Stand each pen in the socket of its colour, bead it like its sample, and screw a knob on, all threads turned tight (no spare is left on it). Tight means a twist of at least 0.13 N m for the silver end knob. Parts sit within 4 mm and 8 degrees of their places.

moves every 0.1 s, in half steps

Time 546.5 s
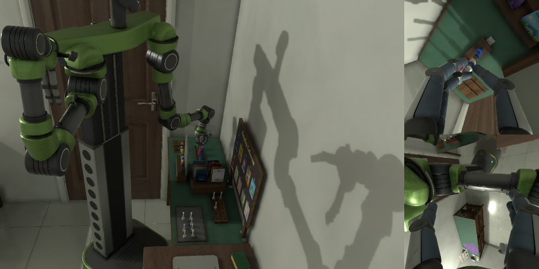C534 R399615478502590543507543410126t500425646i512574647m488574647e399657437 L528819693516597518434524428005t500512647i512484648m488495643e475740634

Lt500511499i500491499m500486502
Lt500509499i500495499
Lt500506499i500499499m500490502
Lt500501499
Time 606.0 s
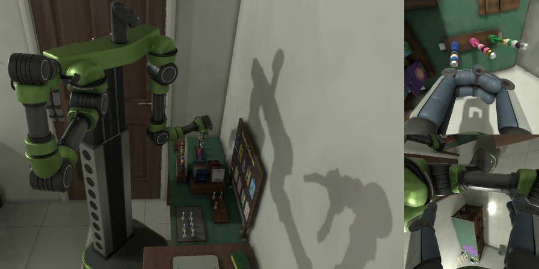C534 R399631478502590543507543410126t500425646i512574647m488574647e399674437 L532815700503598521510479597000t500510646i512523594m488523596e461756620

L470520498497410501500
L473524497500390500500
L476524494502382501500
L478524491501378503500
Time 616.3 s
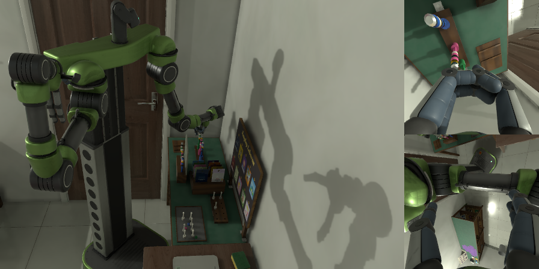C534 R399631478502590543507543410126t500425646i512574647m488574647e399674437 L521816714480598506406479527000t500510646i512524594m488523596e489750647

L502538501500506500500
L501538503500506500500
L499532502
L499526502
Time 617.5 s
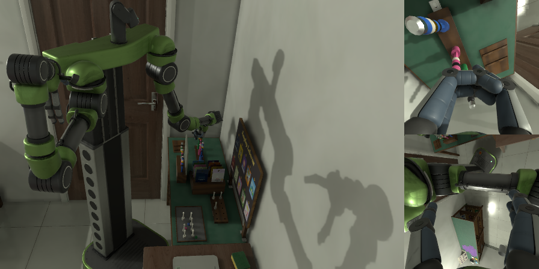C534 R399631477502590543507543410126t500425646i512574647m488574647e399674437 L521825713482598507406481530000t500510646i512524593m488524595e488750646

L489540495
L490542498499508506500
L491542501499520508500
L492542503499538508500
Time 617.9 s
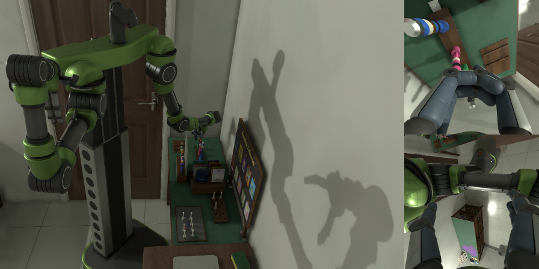C534 R399631477502590543507543410126t500425646i512574647m488574647e400674437 L520825713484598508407483533000t500511646i512525592m488525593e488750646

L495542507501554509500
L496542509501564509500
L498540510501570509500
L501540509501572509500
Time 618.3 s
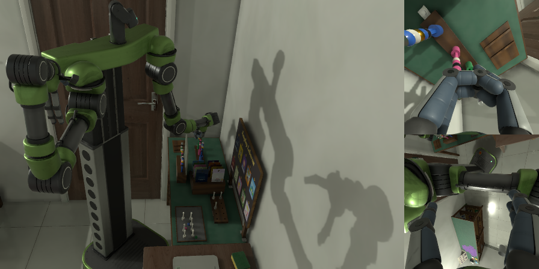C534 R399631477502590543507543410126t500425646i512574647m488574647e400674437 L521825715488598512421483559000t500511646i512524592m488525592e483753641

L503540508502572510500
L503540508503572508500
L504540506503572508500
L505540504504572506500
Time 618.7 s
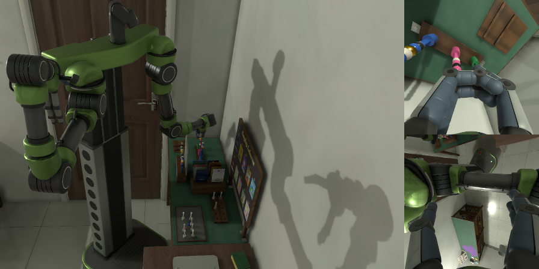C534 R399631477502590543507543410126t500425646i512574647m488574647e400674437 L523825717493598516450482585000t500511646i512524592m488525592e477755635

L507540505504574506500
L507542503504574506500
L507542503504574506500
L509542499505572504500
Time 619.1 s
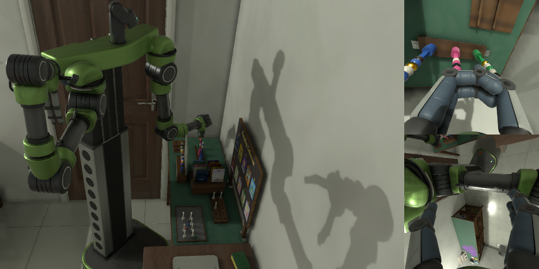C534 R399631477502590543507543410126t500425646i512574647m488574647e400674437 L525825718498598518481482597000t500511646i512524592m488525592e472756631

L507542499505570504500
L505542498506558502500
L501540498506542502500
L498532499506514502500
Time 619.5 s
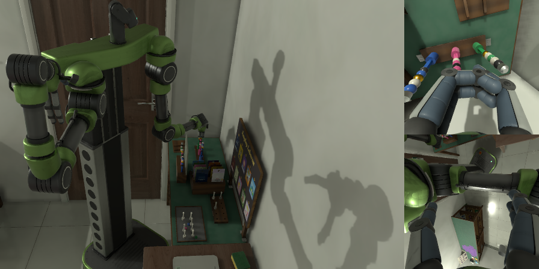C534 R399631477502590543507543410126t500425646i512574647m488574647e400674437 L528825718505598518519481596000t500511646i512523593m488526591e469756628

L494522499504490502500
L495514502504474502500
L497506503504470502500
L501506503
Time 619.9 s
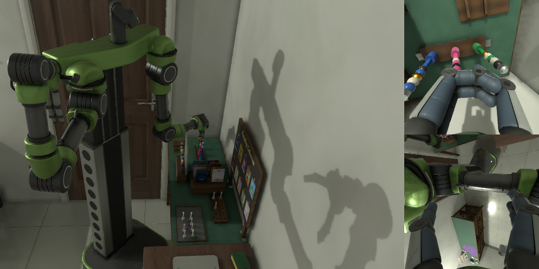C534 R399631478502590543507543410126t500425646i512574647m488574647e400674437 L528825718503598519511481598000t500511646i512523594m488525592e469756628

L503504503504488500500
L503500503
L501492503
L501476503
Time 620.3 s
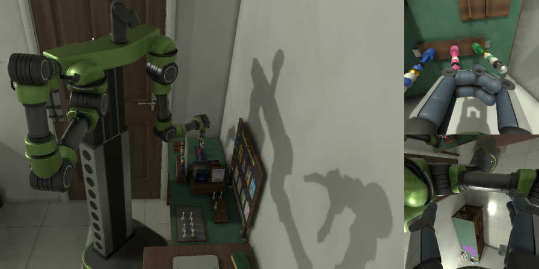C534 R399631477502590543507543410126t500425646i512574647m488574647e399674437 L528825719502598520506480598000t500510646i512523594m488523594e469756628

L501460503
L499450502
L499448502
L497462501
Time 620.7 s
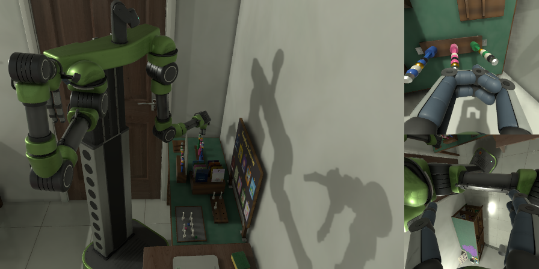C534 R399631478502590543507543410126t500425646i512574647m488574647e399674437 L528818719502598521506479598000t500510646i512523594m488523595e469756627

hold
hold
hold
hold
hold
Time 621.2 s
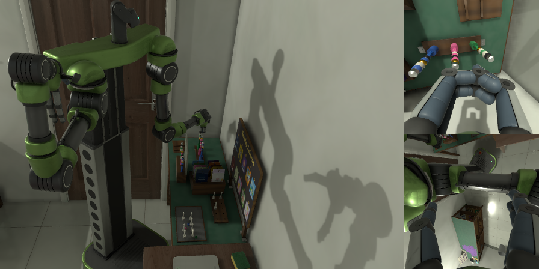C534 R399631478502590543507543410126t500425646i512574647m488574647e399674437 L528815719502598521506479598000t500510646i512523594m488523595e468756627

hold
L497504501500484500500
L494508499499464502500
L486514498499430502500
L479520498499402502500
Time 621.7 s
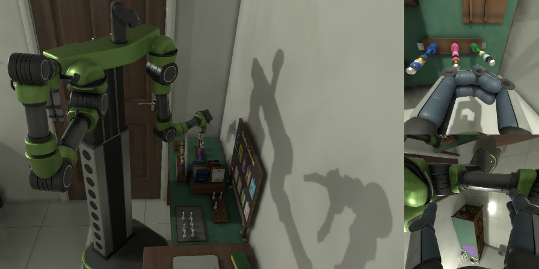C534 R399631478502590543507543410126t500425646i512574647m488574647e399674437 L527816718498598520491480598000t500510646i512524594m488523595e470756629

L476524494500382500500
L475524492502374501500
L478524486502370501500
L481522483501372503500
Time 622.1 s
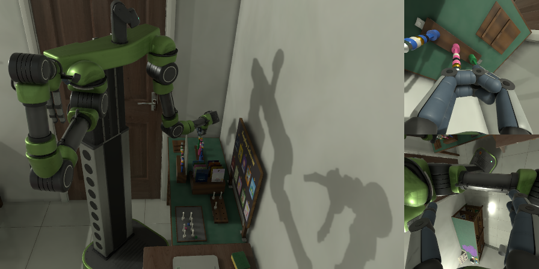C534 R400631478502590543507543410126t500425646i512574647m488574647e399674437 L523820717487598515434480572000t500510646i512524594m488523595e481754638

L486520483499392502500
L488514486499418502500
L493514491497450501500
L495514496
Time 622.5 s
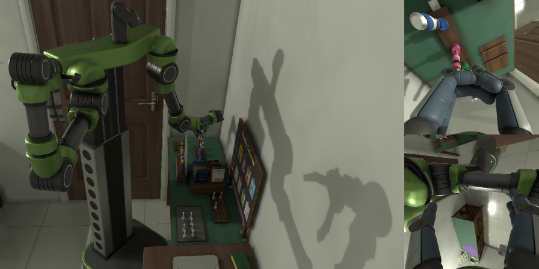C534 R400631478502590543507543410126t500425646i512574647m488574647e399674437 L521823714481598507407479531000t500510646i512524594m488523596e489750647

L494516498
L491518496
L489520495500498500500
L486522492
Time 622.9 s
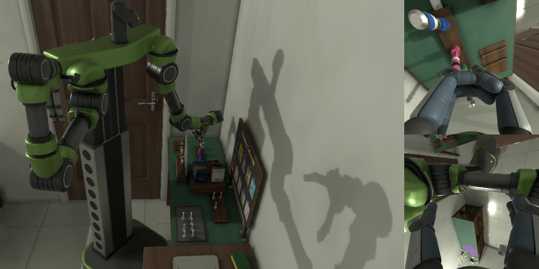C534 R399631478502590543507543410126t500425646i512574647m488574647e399674437 L521825713480598505406480527000t500510646i512524594m488523595e490749648

L484530491
L484536491
L486538492
L489540495498508504500
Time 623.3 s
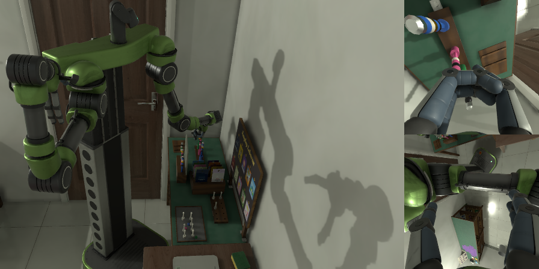C534 R399631477502590543507543410126t500425646i512574647m488574647e399674437 L520825713482598506405481526000t500510646i512524593m488524594e489749647

L495540507498548506500
L501540518499592506500
L508540523499628506500
L514538523501646507500
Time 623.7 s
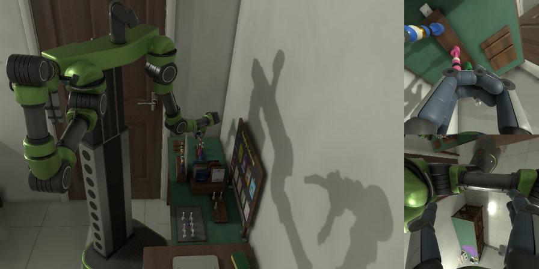C534 R399631477502590543507543410126t500425646i512574647m488574647e400674437 L521825715487599512420483558000t500511646i512524593m488525593e483752641

L520538519503652508500
L524538515505652509500
L525538508506640507500
L523538501507626505500
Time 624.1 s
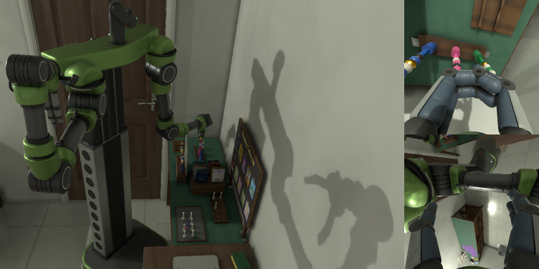C534 R399631477502590543507543410126t500425646i512574647m488574647e400674437 L526825718499599517486483598000t500511646i512523593m488526592e472756631

L519538497507608503500
L512538498510576502500
L503536499508542501500
L497530503506506501500
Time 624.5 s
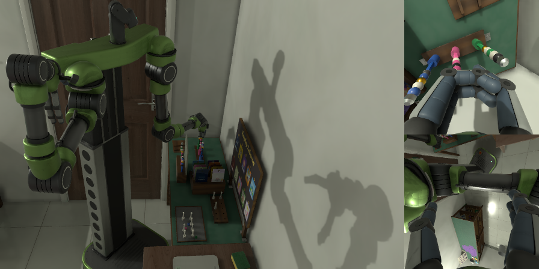C534 R399631477502590543507543410126t500425646i512574647m488574647e400674437 L529825718507598517532481593000t500511646i512523594m488525592e468756627

L494522504504482502500
L493514506504470502500
L496508505504470500500
L497506503504478500500
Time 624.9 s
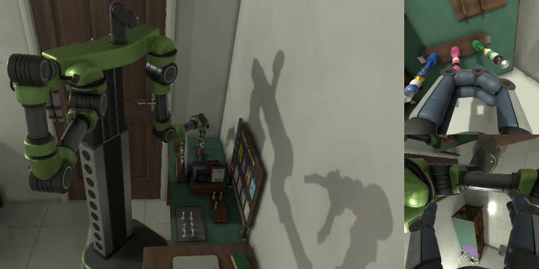C534 R399631477502590543507543410126t500425646i512574647m488574647e400673437 L529825718504598519521481596000t500511646i512523594m488525593e469756628

L499506497
L500500496
L502492496
L500478500
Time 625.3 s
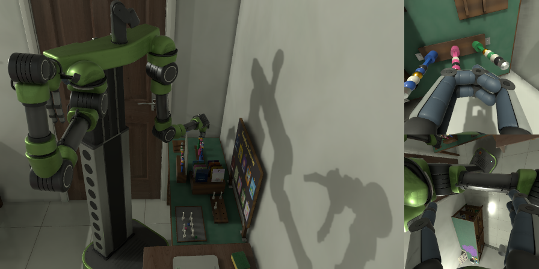C534 R399631478502590543507543410126t500425646i512574647m488574647e399674437 L529825718503598520516480597000t500510646i512523594m488523594e468756627

L499460502
L498450504
L499448502
L499462502
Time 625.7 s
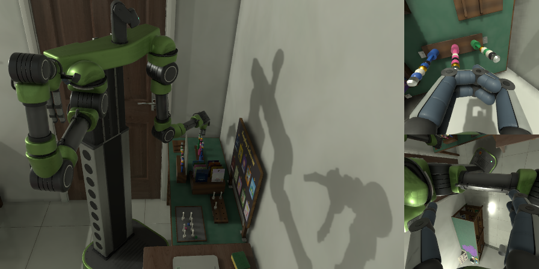C534 R399631478502590543507543410126t500425646i512574647m488574647e399674437 L529818718503598520516479597000t500510646i512523594m488523595e467756626

hold
L499492502
hold
hold
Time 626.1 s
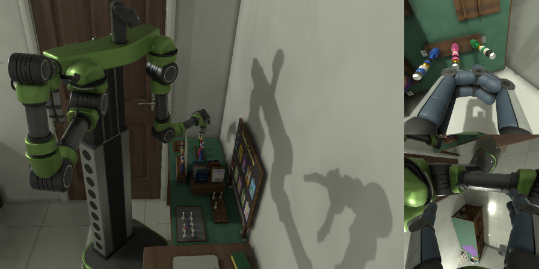C534 R399631478502590543507543410126t500425646i512574647m488574647e399674437 L529815718503598520516479597000t500510646i512523594m488523595e467756626

hold
L495504502501484498500
L492508503501464498500
L485516500498432499500
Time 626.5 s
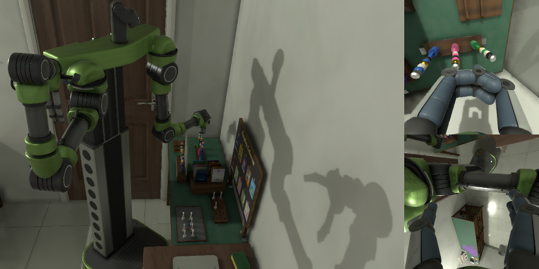C534 R399631478502590543507543410126t500425646i512574647m488574647e399674437 L528816718501598521506479598000t500510646i512523594m488523595e468756626

L480520500498404499500
L476524496500382500500
L475524493502372501500
L477524488502370501500
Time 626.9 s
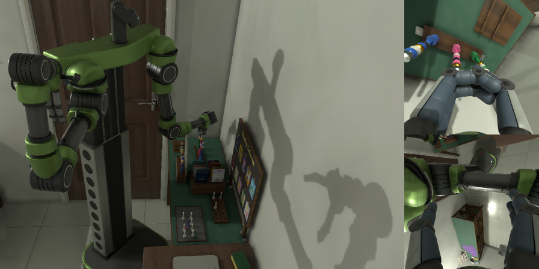C534 R400631478502590543507543410126t500425646i512574647m488574647e399674437 L524820717490598517448480583000t500510646i512523594m488523595e476755633

L478524484501372503500
L483520484501392503500
L486514487499418502500
L492514492499450502500
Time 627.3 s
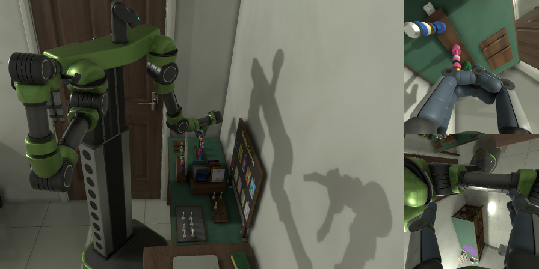C534 R400631478502590543507543410126t500425646i512574647m488574647e399674437 L522822714482598511414479546000t500510646i512523594m488523595e486751643

L495514496
L496516498
L494518498
L491520496
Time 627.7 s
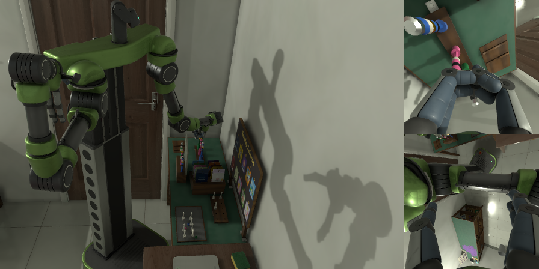C534 R399631478502590543507543410126t500425646i512574647m488574647e399674437 L521825714481598508409479536000t500510646i512524594m488523595e488750645

L489524495
L486530492
L487536494
L487540494
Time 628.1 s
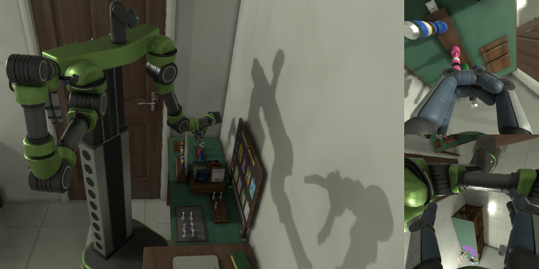C534 R399631477502590543507543410126t500425646i512574647m488574647e399674437 L521825713483598509409481536000t500510646i512524593m488524594e487750645

L489542495
L488542497498508506500
L489544500498520506500
L492542503499538508500
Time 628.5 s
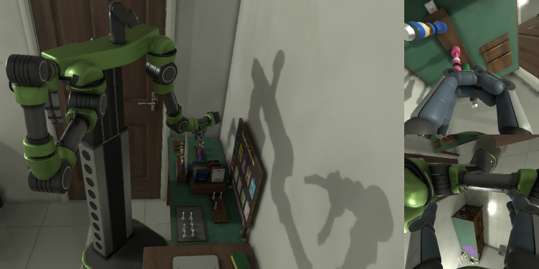C534 R399631477502590543507543410126t500425646i512574647m488574647e400674437 L520825714485598509410482541000t500511646i512525592m488525593e487751645

L495542507499556508500
L499542508501566509500
L501542509501572507500
L502542510503574508500
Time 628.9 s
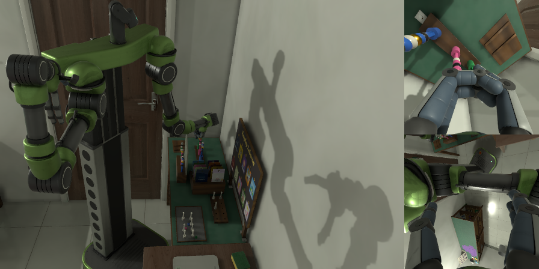C534 R399631477502590543507543410126t500425646i512574647m488574647e400674437 L522825716489598514429482568000t500511646i512524592m488525592e482753640

R504496511 L502504505500500500500
hold
hold
hold
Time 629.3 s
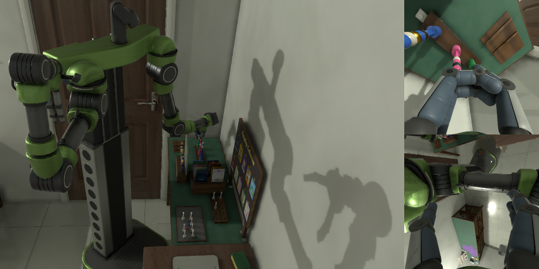C534 R400631478502590543507543410126t500425646i512574647m488574647e400674437 L522825716489599513426483565000t500510646i512524593m488524594e481753639

hold
hold
L496504498m500500501
R498500504 L497502501
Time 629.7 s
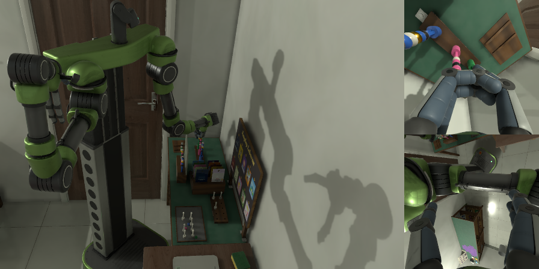C534 R399631477502590543507543410126t500425646i512574647m488574647e399674437 L522825716488598513425483564000t500510646i512523594m488524594e481753639

hold
hold
L499498502
L498488499
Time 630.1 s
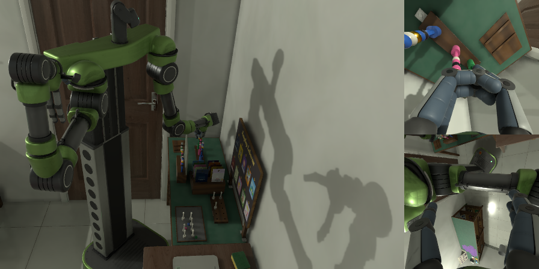C534 R400631478502590543507543410126t500425646i512574647m488574647e399674437 L522825716488598513426482564000t500510646i512523594m488524595e481753639

L501468498500500504500
L502444496501500509500
L503442497
hold
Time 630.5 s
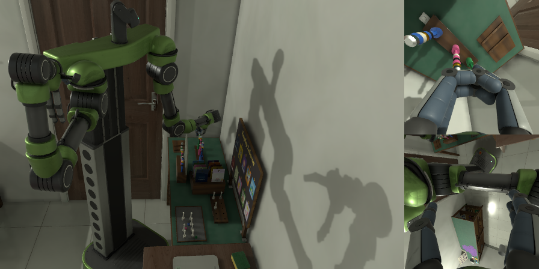C534 R399631478502590543507543410126t500425646i512574647m488574647e399674437 L522817715485598514426479564000t500510646i512524594m488523595e481753638

L500480500
hold
L499498502
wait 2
L497504503500494500500
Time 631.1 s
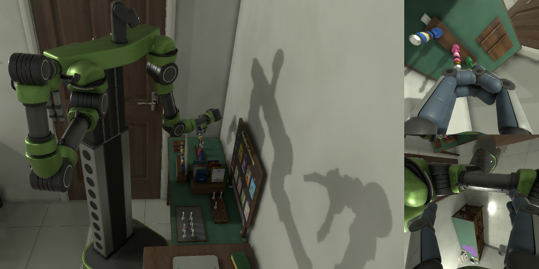C534 R399631478502590543507543410126t500425646i512574647m488574647e399674437 L522816715484598514426479564000t500510646i512524594m488523595e481753638

L494510504500486500500
L492522503500472500500
L490534498500456500500
L492538494500450500500
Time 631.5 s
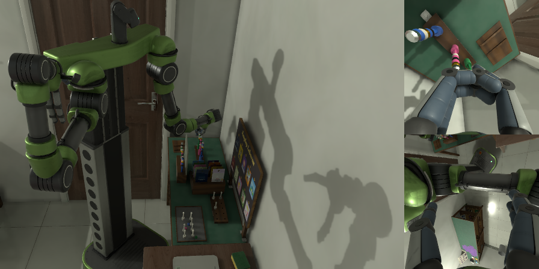C534 R399631478502590543507543410126t500425646i512574647m488574647e399674437 L521818715483598512419479555000t500510646i512524594m488523595e484752641

L494532493500454500500
L497526497500468500500
L496520498
L498518499
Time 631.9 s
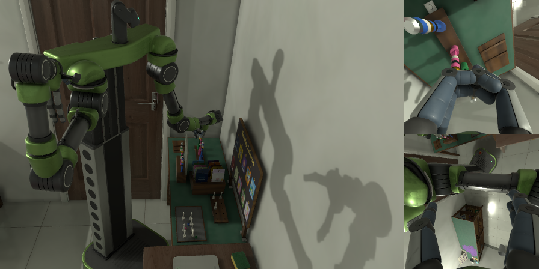C534 R400631478502590543507543410126t500425646i512574647m488574647e399674437 L521823714480598508410479537000t500510646i512524594m488523595e488750645

L497518497
L495520496
L494522493
L492528492
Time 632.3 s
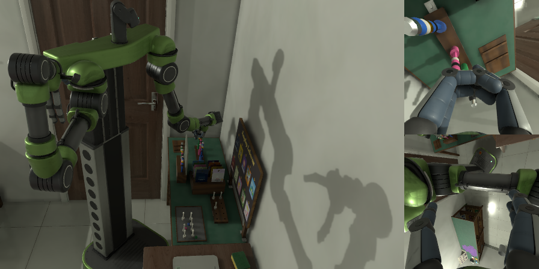C534 R399631477502590543507543410126t500425646i512574647m488574647e399674437 L520825714481598508409479536000t500510646i512524594m488524595e488750645

L492534494
L492538494
L491540496
L491542496498506506500
